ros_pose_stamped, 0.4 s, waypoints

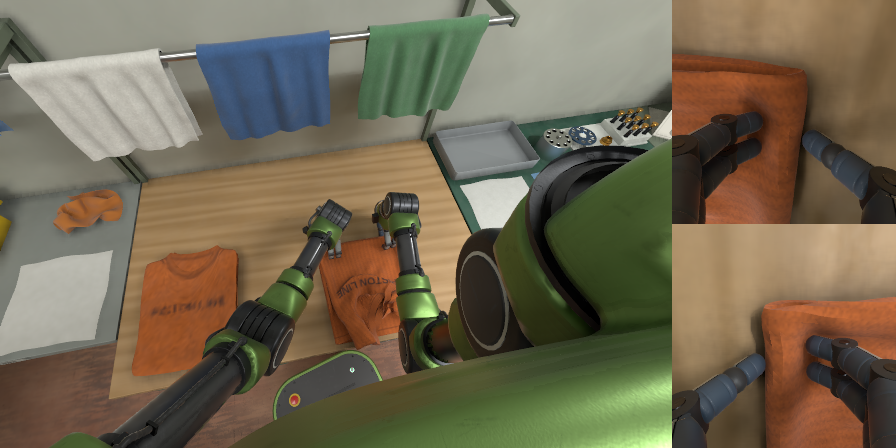R 435 -366 820, -19 3 -98, -97 12 19, 31, tips 0 -23 144, 12 25 146, -12 25 146. L 478 -197 820, -18 5 -98, 95 -24 -19, 31, tips 0 23 144, 12 -25 146, -12 -25 146. Base. Head -25 60. Camera 93 -30 1703, 45 -21 -87, -42 -91 0
right_pose: {position: {x: 0.4352, y: -0.3661, z: 0.8203}, orientation: {x: 0.659, y: -0.746, z: -0.072, w: 0.062}}
right_gripper: {position: 0.0313}
right_thumb: {thumb_x: 0.0000, thumb_y: -0.0234, thumb_z: 0.1444}
right_index: {index_x: 0.0115, index_y: 0.0252, index_z: 0.1460}
right_middle: {middle_x: -0.0115, middle_y: 0.0248, middle_z: 0.1458}
left_pose: {position: {x: 0.4777, y: -0.1969, z: 0.8201}, orientation: {x: -0.786, y: -0.611, z: 0.059, w: 0.076}}
left_gripper: {position: 0.0310}
left_thumb: {thumb_x: 0.0000, thumb_y: 0.0234, thumb_z: 0.1442}
left_index: {index_x: 0.0115, index_y: -0.0247, index_z: 0.1461}
left_middle: {middle_x: -0.0115, middle_y: -0.0247, middle_z: 0.1459}
base: {forward: 0.0000, left: 0.0000, turn_left: 0.000}
head: {pan: -0.437, tilt: 1.047}

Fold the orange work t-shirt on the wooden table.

right_pose: {position: {x: 0.4306, y: -0.3651, z: 0.8184}, orientation: {x: 0.658, y: -0.745, z: -0.082, w: 0.071}}
right_gripper: {position: 0.0000}
right_thumb: {thumb_x: 0.0000, thumb_y: -0.0059, thumb_z: 0.1382}
right_index: {index_x: 0.0115, index_y: 0.0092, index_z: 0.1421}
right_middle: {middle_x: -0.0115, middle_y: 0.0092, middle_z: 0.1418}
left_pose: {position: {x: 0.4732, y: -0.1953, z: 0.8184}, orientation: {x: -0.786, y: -0.609, z: 0.066, w: 0.083}}
left_gripper: {position: 0.0000}
left_thumb: {thumb_x: 0.0000, thumb_y: 0.0061, thumb_z: 0.1379}
left_index: {index_x: 0.0115, index_y: -0.0091, index_z: 0.1417}
left_middle: {middle_x: -0.0115, middle_y: -0.0093, middle_z: 0.1415}
base: {forward: -0.0002, left: -0.0001, turn_left: 0.000}
head: {pan: -0.434, tilt: 1.047}
